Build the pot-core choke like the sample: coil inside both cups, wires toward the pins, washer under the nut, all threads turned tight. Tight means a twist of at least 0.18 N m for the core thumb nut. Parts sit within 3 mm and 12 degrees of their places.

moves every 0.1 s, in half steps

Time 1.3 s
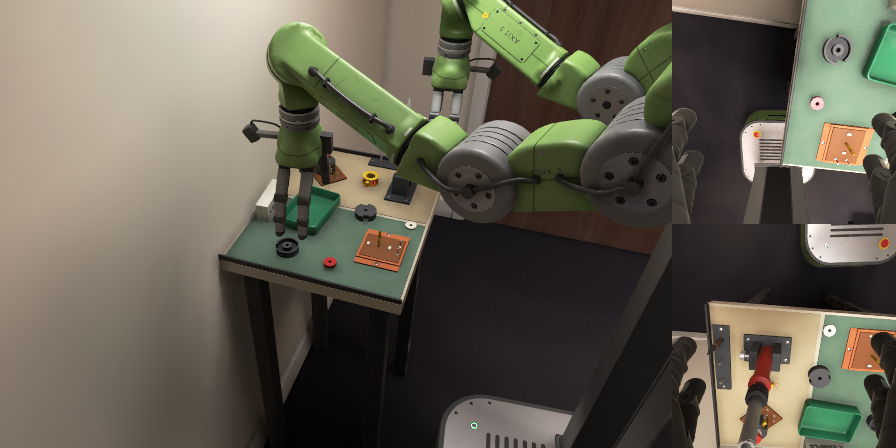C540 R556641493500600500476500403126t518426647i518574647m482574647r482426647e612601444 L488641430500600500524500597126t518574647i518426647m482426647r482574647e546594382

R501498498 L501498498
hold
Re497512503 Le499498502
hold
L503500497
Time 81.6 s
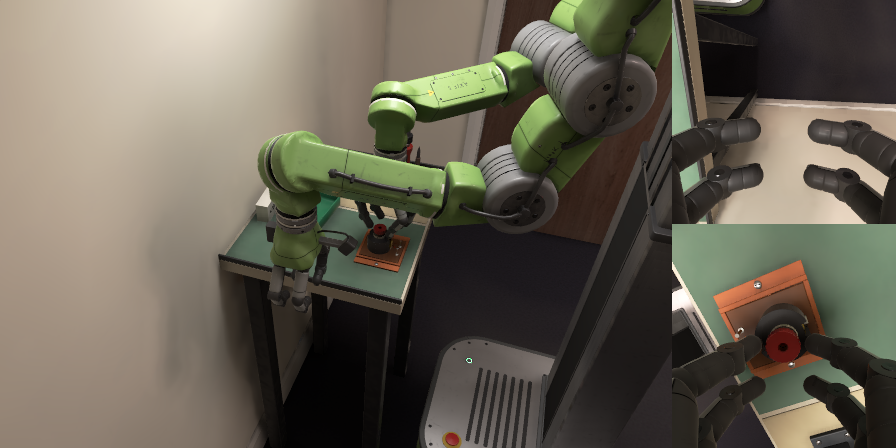C540 R526677459500600500423500564032t518476647i518524647m482523647r482477647e597602487 L487667403500600500468500405030t518523631i518477631m482478630r482523630e563615402

R496500507500448500500
hold
R503500502500498500500
hold
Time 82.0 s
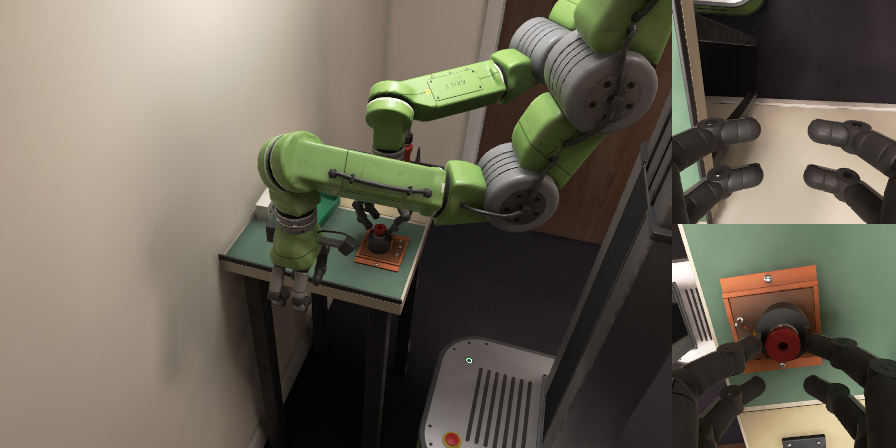C540 R525677460500600500410500544032t518476647i518524647m482523647r482477647e596601487 L487667403500600500468500405030t518523631i518477631m482478630r482523630e563614402

hold
Rt500506500i500495500m500495500r500505500
R503500499
Rt500506500i500495500m500495500r500505500
Rt500502499i500498499m500499499r500502499
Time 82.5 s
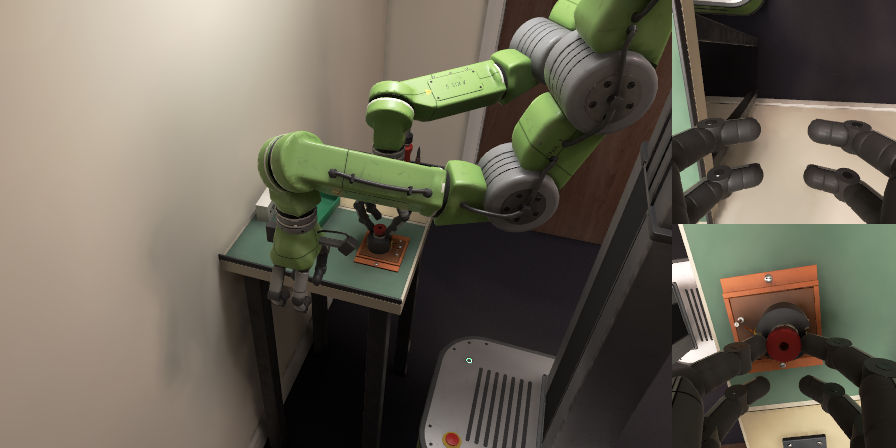C540 R525677460500600500410500544023t518481647i518520647m482519647r482481647e596601487 L487667403500600500468500405030t518523631i518477631m482478630r482523630e563614402

R502498501t500506497i500492497m500493497r500508497
Rt500511495i500485494m500486494r500515494
Rt500516493i500478491m500480491r500520491
Rt500517493i500476490m500481492r500518492
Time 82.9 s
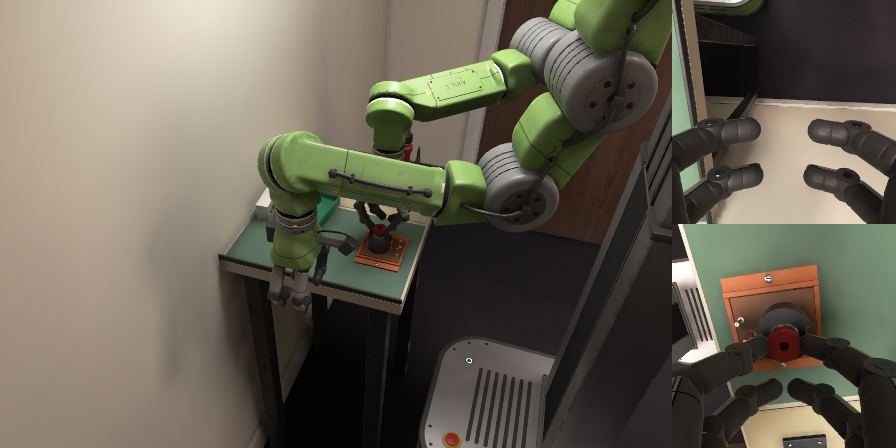C540 R525677460500600500410500544019t519483646i518518646m482507641r482494642e596601487 L487667403500600500468500405030t518523631i518477631m482478630r482523630e563614402

Rt500517493i500476490m500488495
Rt500516494i500478491m500491497r500509496
R506498499500526500500t500515494i500480492m500493497r500508497
R512498493500574500500t500513495i500482493m500494498r500506498
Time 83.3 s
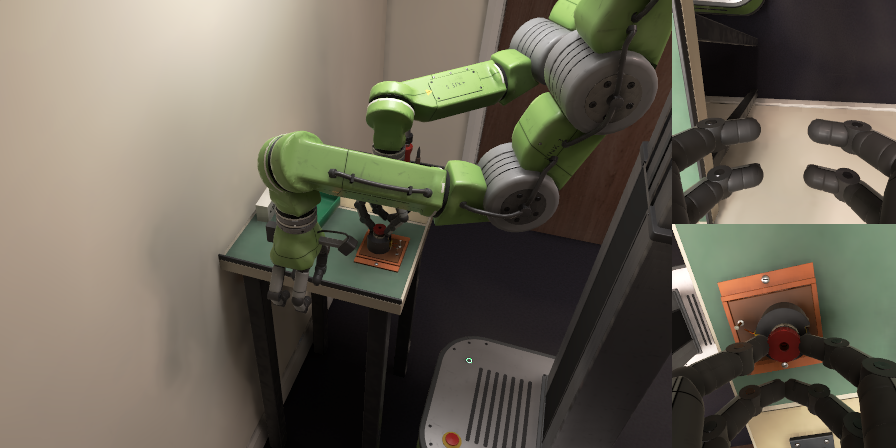C540 R526677459501600500417500555019t518483646i518518646m482506642r482494642e596601487 L487667403500600500468500405030t518523631i518477631m482478630r482523630e563614402

R515498488499612502500t500512496i500484494m500496499r500504499
R513498484499626502500t500510496i500486495m500498499r500502499
R509498482500626500500t500509497i500488496m500499500r500501500
R505498482500626500500t500508497i500490496m500501500r500499500
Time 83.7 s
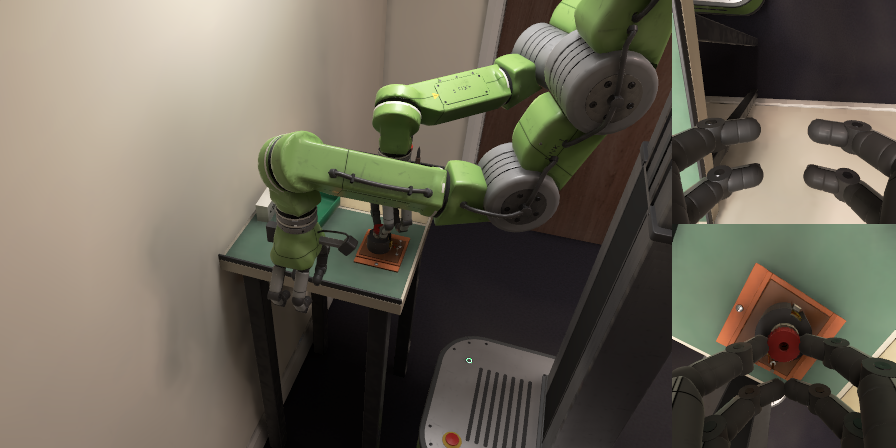C540 R528677456500600500488500599020t518483646i518518646m482507643r482493643e598603487 L487667403500600500468500405030t518523631i518477631m482478630r482523630e563614402

R501498481500628500500t500507498i500491497m500502501r500498501
R498498482500628500500t500506498i500492498m500503501r500497501
R494498484500626500500
R490500486500626500500i500492498m500502501
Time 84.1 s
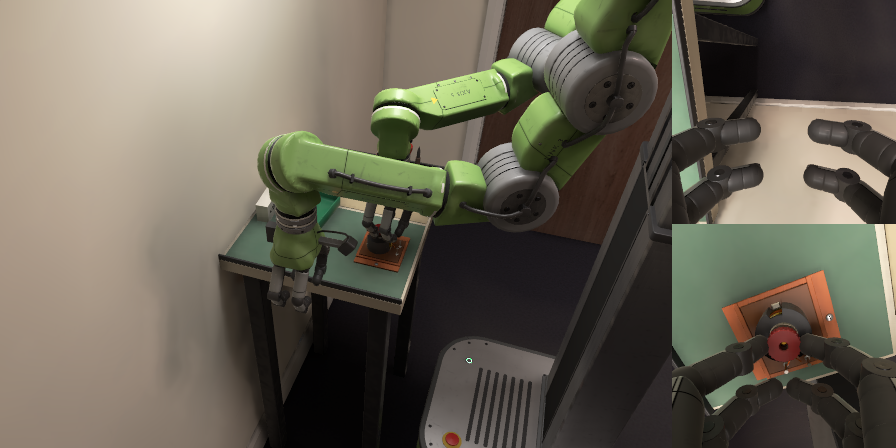C540 R526677452500600500570500571020t518482647i518518646m482509643r482491644e596605485 L487667403500600500468500405030t518523631i518477631m482478630r482523630e563614402

R487500491500626500500
R484498494500628500500
R484500499500628500500m500501500
R484500502500626500500r500499500
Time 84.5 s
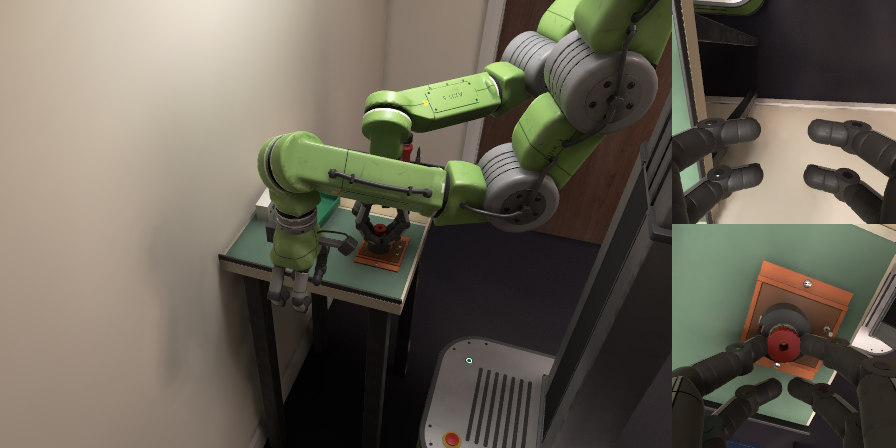C540 R522677451500600500599500490020t518482647i518518646m482510644r482490644e592606483 L487667403500600500468500405030t518523631i518477631m482478630r482523630e563614402

R484498506500626500500
R486498510500626500500
R488498514500628500500
R492500516502628501500i499491497m500499500r500501500
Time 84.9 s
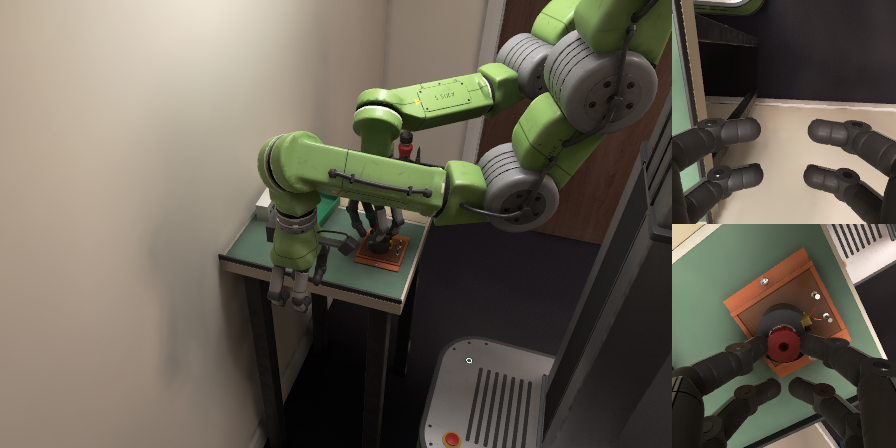C540 R519677453500600500554500416020t518482647i518518647m482511644r482490644e590606483 L487667403500600500468500405030t518523631i518477631m482478630r482523630e563614402

R495500518502628501500t500507498r500502500
R498500521500626500500i499490497
R503498521499626502500i499491497
R508498520500626500500
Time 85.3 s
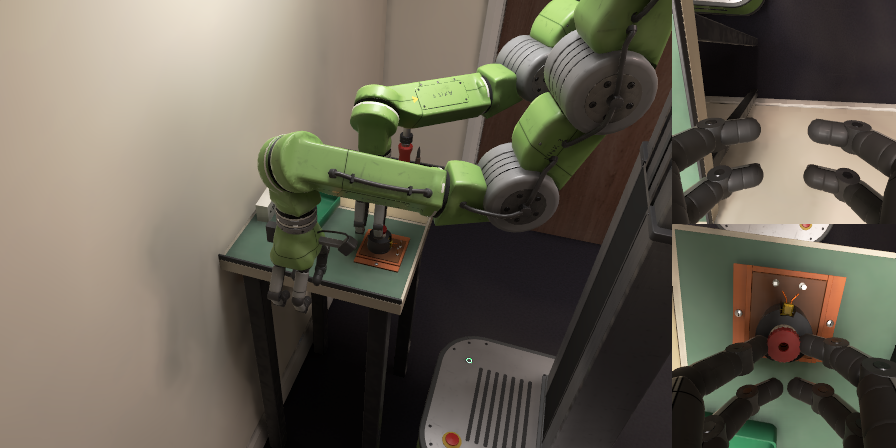C540 R519677457500600500469500405020t518482647i518518646m482510644r482491644e590608484 L487667403500600500468500405030t518523631i518477631m482478630r482523630e563614402

R512500518500628500500t501505498i499493497m500501500r500498500
R514500514500626500500i499494498m500503501r500497501
R518500512500626500500t501504498i499495498r500496501
R521498509500628500500t500505498i499494498m500501500r500498500
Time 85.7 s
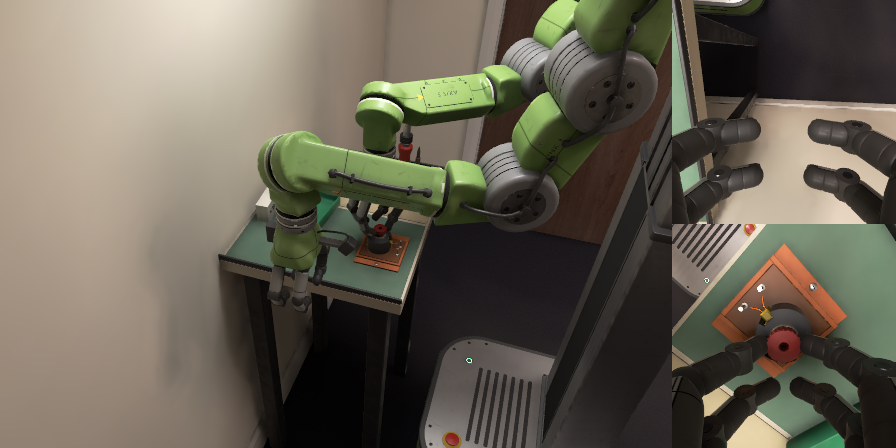C540 R522677460500600500406500465021t519482646i518519646m482512645r482488644e593610486 L487667403500600500468500405030t518523631i518477631m482478630r482523630e563614402

R518498505500602500500t500507498i499490497m500497499r500502499
R509498501500552500500t500509497i499486495m500493497r500507497
Rt500511496i499484494m500492497r500508497
Rt500510497i499485495m500495498
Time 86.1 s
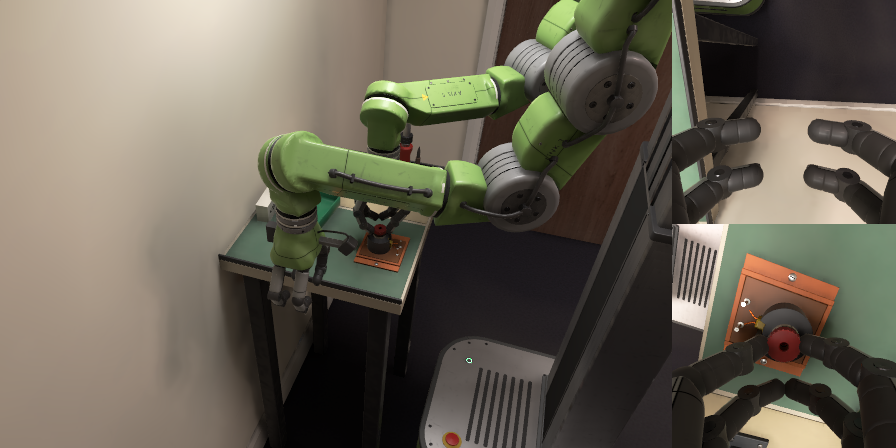C540 R523677460500600500400500499020t518483646i518518646m482507643r482493642e595611487 L487667403500600500468500405030t518523631i518477631m482478630r482523630e563614402

Rt500509497i499487496m500499500r500501500
R502498501500496500500t500505499i500494498
R499500502500488500500t500500499i500501500m500501500r500499500
R496500499500460500500t500499500
R489498498499418502500t500499500i500502500m500502500r500498500
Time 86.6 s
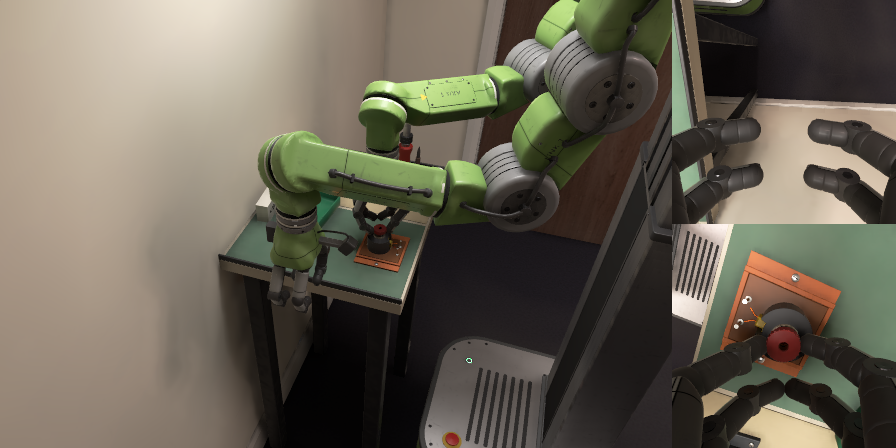C540 R522677460501600500401501486023t518481647i518519646m482508643r482492643e595610486 L487667403500600500468500405030t518523631i518477631m482478630r482523630e563614402

R487498494499388502500t500498500i500502500m500503500r500497500
R485498490500378500500t500498500i500502500m500503500r500497500
R487500487500376500500t500496500i500504500m500509502r500491502
R491500484500374500500i500502500m500511503r500489503
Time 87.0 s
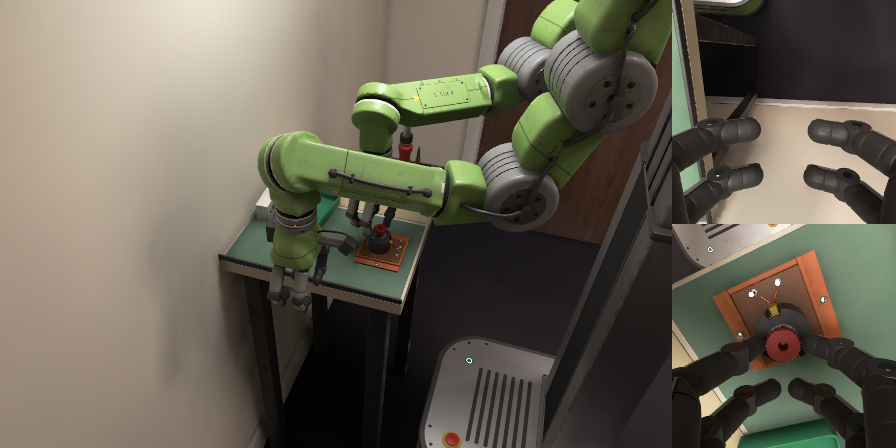C540 R519677458501600500442500418028t518479647i518522647m482512643r482489643e591609485 L487667403500600500468500405030t518523631i518477631m482478630r482523630e563614402

R498498482499374502500m500510503r500489503
R501498481499376502500m500507502r500493502
R507500483500376500500m500504501r500496501
R508498484500374500500
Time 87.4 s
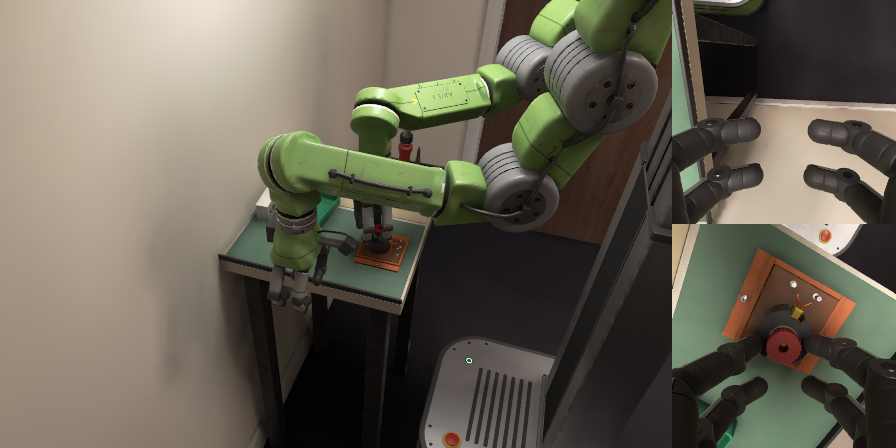C540 R519677454500600500527500404031t518477647i518523647m482522646r482478646e590607484 L487667403500600500468500405030t518523631i518477631m482478630r482523630e563614402

R513498484500374500500
R516498487499376502500
R518498491499376502500m500501500
R521500494500374500500
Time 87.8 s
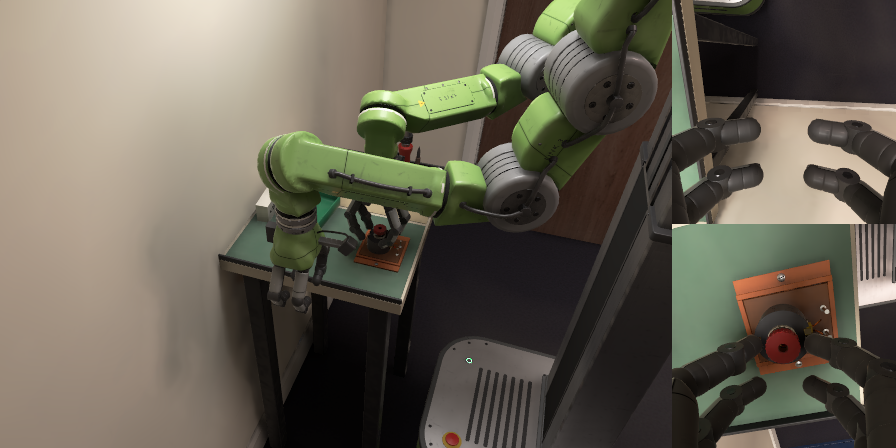C540 R521677451500600500591500459031t518477647i518523647m482523646r482477646e591607483 L487667403500600500468500405030t518523631i518477631m482478630r482523630e563614402

R523500498500374500500e512490503 Le498502499
R522498503500376500500
R522498507500376500500
R517498511500376500500
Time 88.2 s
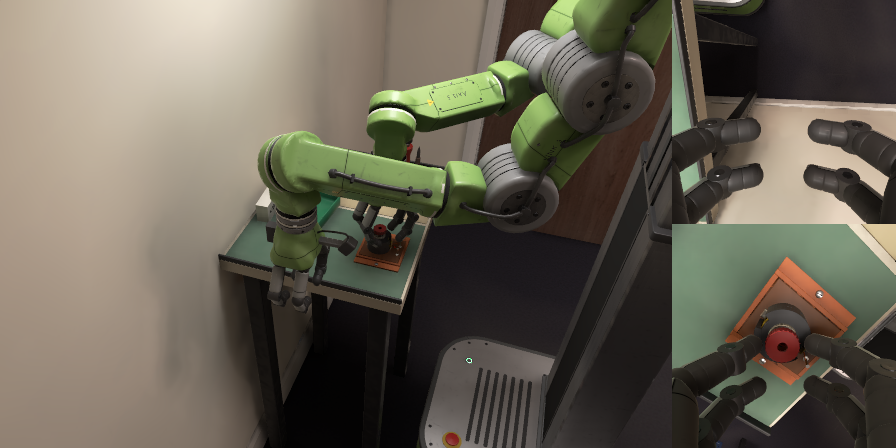C540 R525677451500600500589500545031t518477647i518523647m482523646r482477646e595605484 L487667403500600500468500405030t518523631i518477631m482478630r482523630e563614402

R516500516500374500500
R512500518500374500500
R509500518500376500500
R506498521500376500500
